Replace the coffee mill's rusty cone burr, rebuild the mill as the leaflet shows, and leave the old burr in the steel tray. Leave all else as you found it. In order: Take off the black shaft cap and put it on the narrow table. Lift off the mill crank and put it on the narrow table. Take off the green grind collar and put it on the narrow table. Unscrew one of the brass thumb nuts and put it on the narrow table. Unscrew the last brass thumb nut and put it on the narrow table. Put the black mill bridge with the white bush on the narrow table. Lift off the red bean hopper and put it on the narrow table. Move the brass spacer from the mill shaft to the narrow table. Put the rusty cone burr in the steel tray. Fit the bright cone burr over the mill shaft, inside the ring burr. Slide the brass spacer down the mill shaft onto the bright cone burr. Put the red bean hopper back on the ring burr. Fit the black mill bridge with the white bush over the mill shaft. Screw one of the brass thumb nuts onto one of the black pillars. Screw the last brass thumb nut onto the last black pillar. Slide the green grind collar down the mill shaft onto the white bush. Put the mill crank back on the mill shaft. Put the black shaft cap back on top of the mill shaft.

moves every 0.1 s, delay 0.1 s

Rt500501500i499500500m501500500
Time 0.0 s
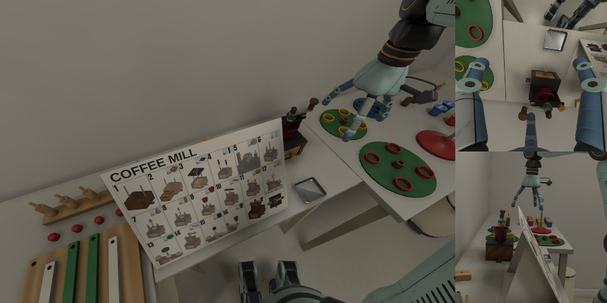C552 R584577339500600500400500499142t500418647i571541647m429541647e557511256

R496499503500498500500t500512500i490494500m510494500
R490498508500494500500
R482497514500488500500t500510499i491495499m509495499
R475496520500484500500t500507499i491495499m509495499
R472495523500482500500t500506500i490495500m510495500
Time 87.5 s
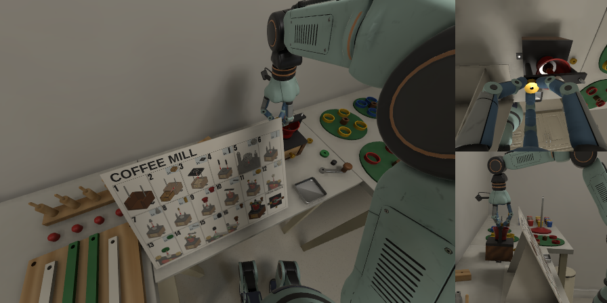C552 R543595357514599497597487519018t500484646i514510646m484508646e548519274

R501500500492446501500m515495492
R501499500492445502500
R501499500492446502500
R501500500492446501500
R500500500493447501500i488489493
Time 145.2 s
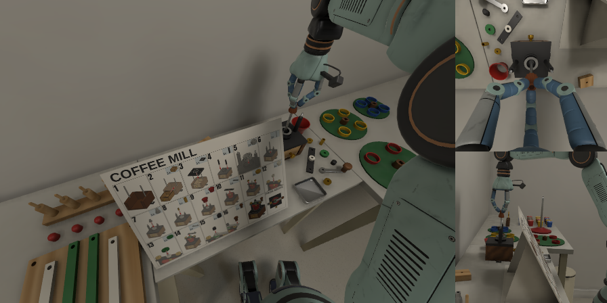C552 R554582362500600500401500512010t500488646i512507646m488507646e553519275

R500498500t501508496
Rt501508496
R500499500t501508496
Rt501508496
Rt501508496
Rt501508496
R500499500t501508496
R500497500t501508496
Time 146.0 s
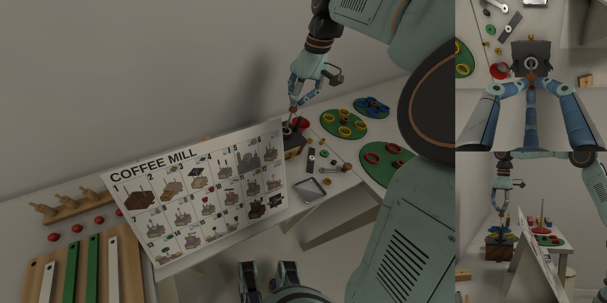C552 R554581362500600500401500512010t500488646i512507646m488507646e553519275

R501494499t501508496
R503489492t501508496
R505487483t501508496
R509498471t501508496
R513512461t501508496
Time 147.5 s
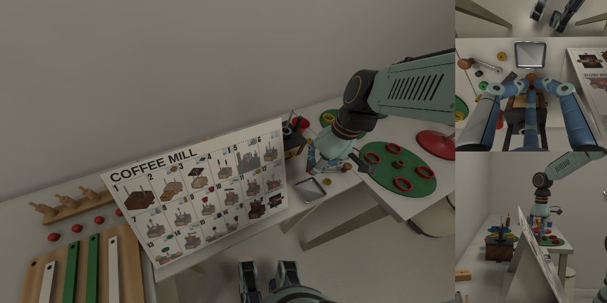C552 R569613318500600500401500512010t500488646i512507646m488507646e553508244

R502526493t501508496
R501516497t501508496m511496495
R501508499t501508496
R500503500t501508496
Rt501508496
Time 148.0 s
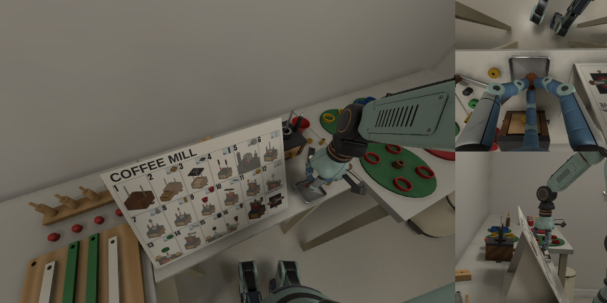C552 R570624315500600500401500512010t500488646i512507646m488507646e554508248

R500500500t501508496
Rt501508496
R500500500t501508496
R500501500t501508496
R500507500t501508496
R500512500t501508496
R500512500t501508496m511495494
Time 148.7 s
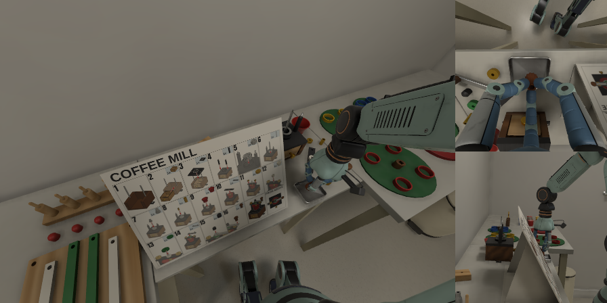C552 R570627315500600500401500512010t500488646i512507646m488507646e554509250

R500509500t501508496
Rt501508496
R500501500t501508496
Rt501508496
Rt501508496
Rt501506497i490494494m508497496
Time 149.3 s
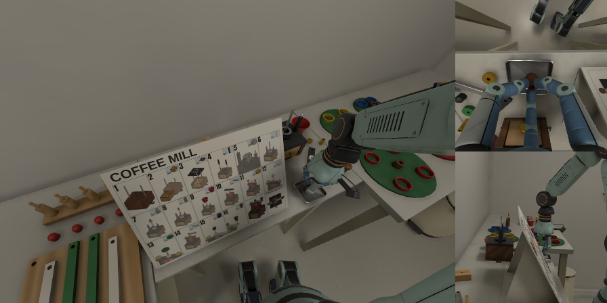C552 R570629315500600500401500512010t500488646i512507646m488507646e554509251

R500500500t500502499i496498498m503499499
R500501500t500499500i501501500m499501500
Rt500497500i502501500m497502500
R500499500t500495500i504502500m496502500
R500493500t500490500i507504500m492504500
R500485500t500492500m495503500
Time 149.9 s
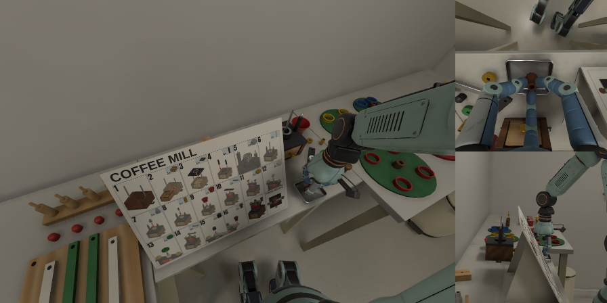C552 R570628315500600500401500512021t500482646i516509646m484510646e554509250

R500474500i504502500
R500465500
R500460500t500500501m499500501
R500458501
R500457501
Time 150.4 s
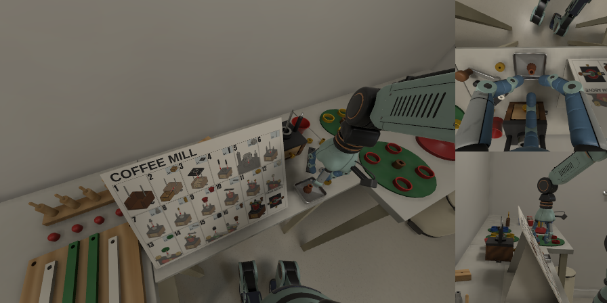C552 R570609315500600501401500512030t500477647i520511647m480512647e552507239

R499457501
R496453501
R492451502499501500500
R484451504499503500500
R475454506500505500500
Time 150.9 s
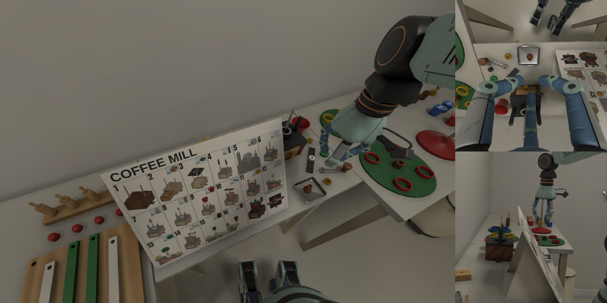C552 R566583315500600500401500514030t500477647i520511647m480511647e550506231

R466459508500506500500
R460466509500507501500
R455474510499508501500
R451479510499508501500
R448485511500508501500
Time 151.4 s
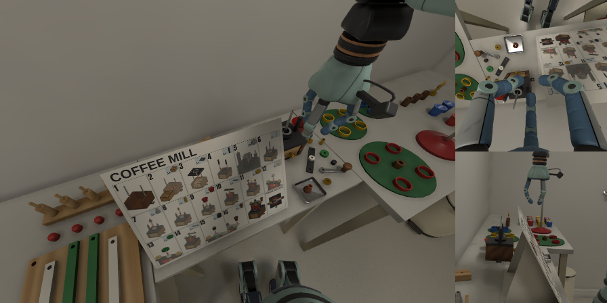C552 R541564320501600500404501529030t500477647i520511647m480511647e554506234

R447489511500509501500
R446494511500510501500
R446498511500509501500
R445501511500509501500
R446505511500509501500
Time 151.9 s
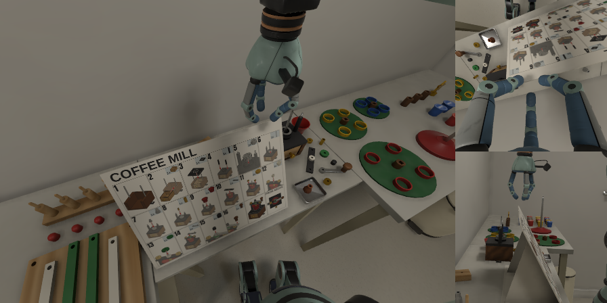C552 R512562326501600500411501545030t500477647i520511647m480511647e551508248

R445508511500509501500
R446510511500509501500
R447514511500509501500
R448517511500509501500
R449519511500509501500
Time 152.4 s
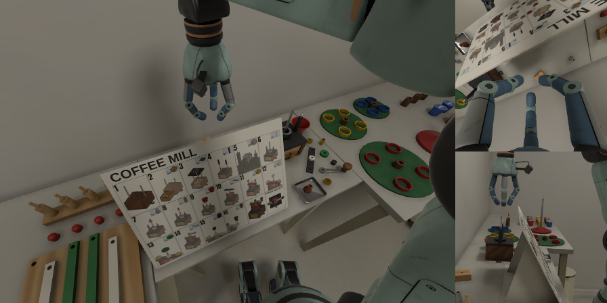C552 R483568332500600500420501560030t500477647i520511647m480511647e538514263

R449522510501509501500
R451525509501508500500
R453527509500508500500
R456531509500508501500
R458535509500507501500
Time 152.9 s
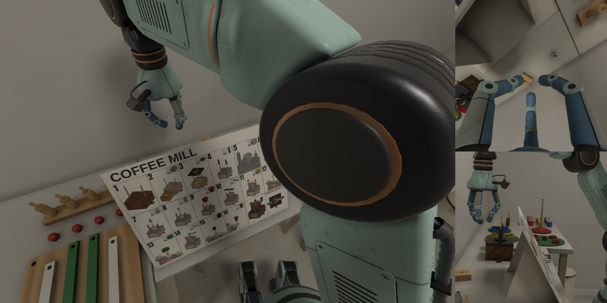C552 R460581337501600500429501571030t500477647i520511647m480511647e520526275

R462537507500506501500
R465541507501506501500
R471545506501505501500
R477548504500504501500
R484550503500503500500
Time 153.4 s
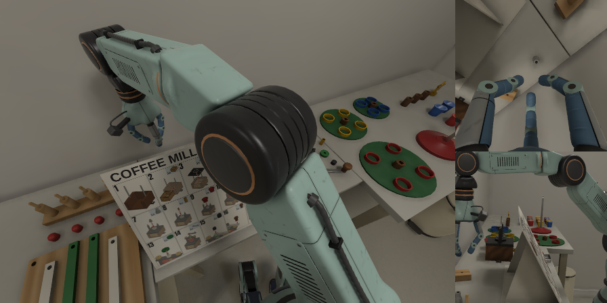C552 R441607340500600499437501578030t500477647i520511647m480511647e506539282

R491550502
R496543501
R499532500
R501521500
R501513500
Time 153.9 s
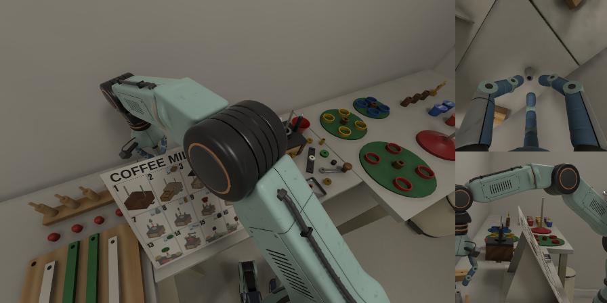C552 R440625341500600500438500578030t500477647i520511647m480511647e503545284

R500506500
hold
R500501500
hold
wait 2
R501504498t500506500i496498500m505497500
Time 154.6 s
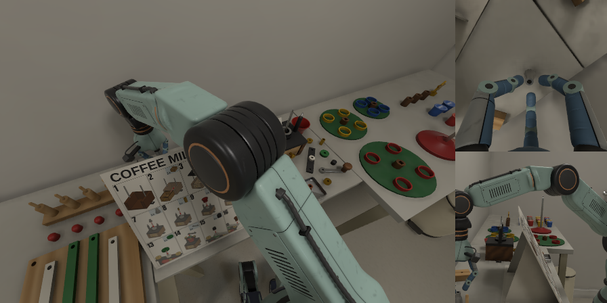C552 R440626341500600500438500578030t500477647i520511647m480511647e503545285

R502509497
R501509498t500506500i496498500m505497500
R501507499t500506500i496497500m506497500
Rt500506500i496497500m505497500
R500501500t500506500i496497500m506497500
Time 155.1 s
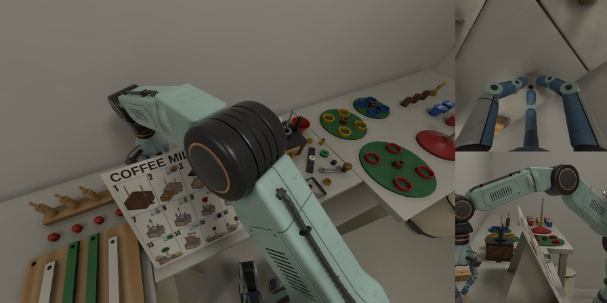C552 R440630340500600500438500578016t500486647i515509647m486508647e503545285

Rt500506499i495498500m506497499
Rt500503498i496498498m505497497
Rt500507496i491495495m510494494
Rt500511494i486492491m514491491
Rt500511494i486492491m515492491
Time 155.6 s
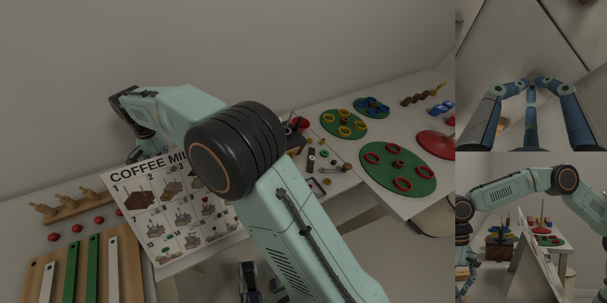C552 R440630340500600500438500578010t500489647i513507647m489506647e503545285

R500498500
R500497500
R501494500
R504483501
R509470502500499501500
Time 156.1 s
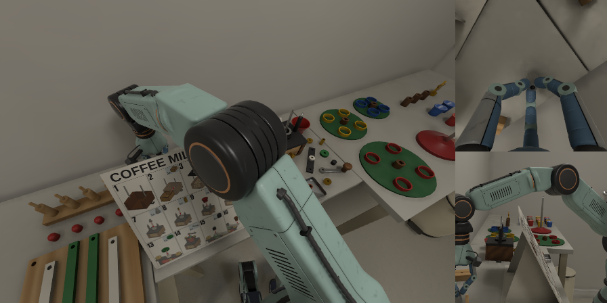C552 R441628340500600500438500578009t500489646i513507646m489506647e504543284

R519461504500496501500
R528458506500494500500
R536460507500493499500
R540464508500492499500
R542468509500492500500
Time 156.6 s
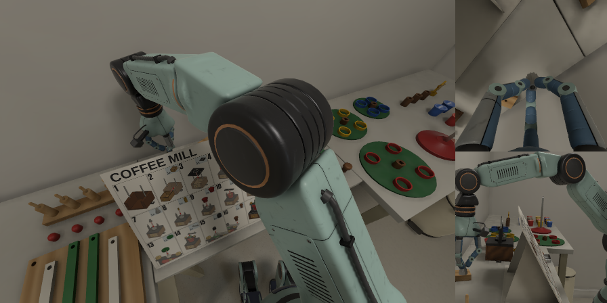C552 R455607343500600501430499572009t500489646i513507646m489506647e516532280

R544470509499492500500
R546472509499491499500m515494491
R547474510500490499500
R547475510500491500500
R548476509500491500500
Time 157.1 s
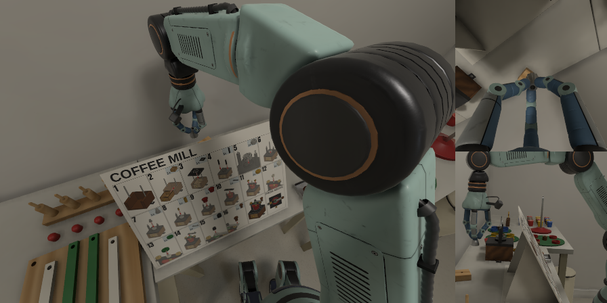C552 R482590348499600500418499558009t500490646i514507646m490506646e530523276

R548478510500490499500
R549480510500490499500
R549482510500491499500
R551482510500490499500
R551484511500490500500
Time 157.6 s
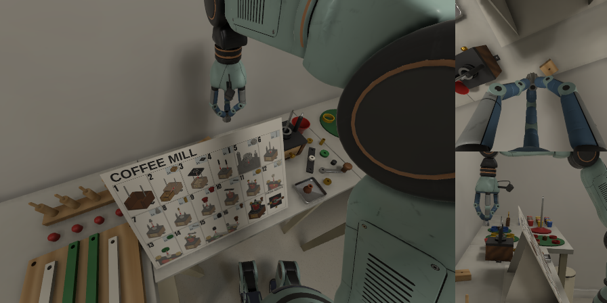C552 R507580353500600500410500543009t500490646i514507646m490506646e541519273

R551486511500490500500
R552488511500490499500
R552490510500490499500
R552494510500490499500
R551498510500490499500
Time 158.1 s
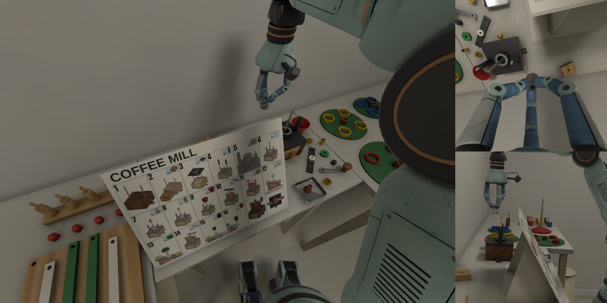C552 R535573358499600500403499525009t500490646i514507646m490506646e549518273

R545506510500491499500
R536513508501493500500
R522515504501496500500
R509512501500498499500i485492492m513493493
R502507500
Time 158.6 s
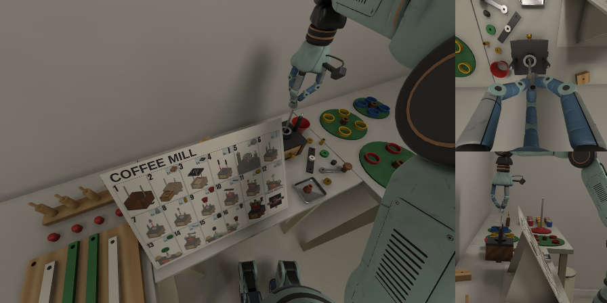C552 R554579362499600500401499512009t500490646i514507646m490506646e553520276

R500503500
hold
R500500500
Rt501509496m514494492
hold
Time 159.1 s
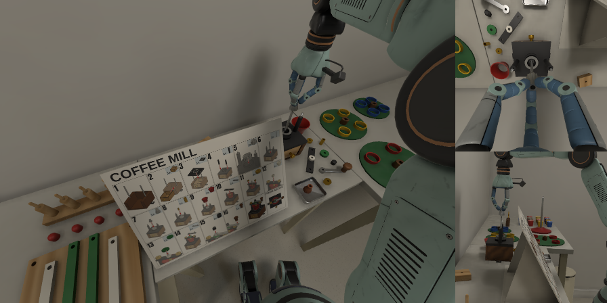C552 R555580362500600500401500512009t500489646i513507646m490507647e553520276

hold
R500501500
R501502500
R501503500
R500504500
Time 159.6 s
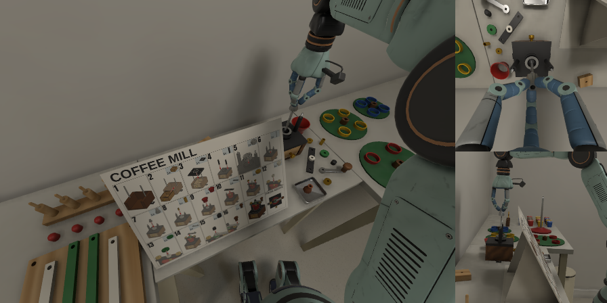C552 R555581362500600500401500512009t500489646i513507646m490507647e553520276

R500505499
R500505500
R500505500
R500505500
R500505500
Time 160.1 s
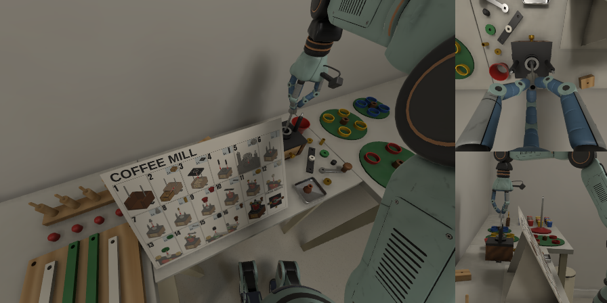C552 R555583362500600500401500512009t500489646i513507646m490507647e553519276

R500505500
hold
hold
hold
R500512500
R500525500
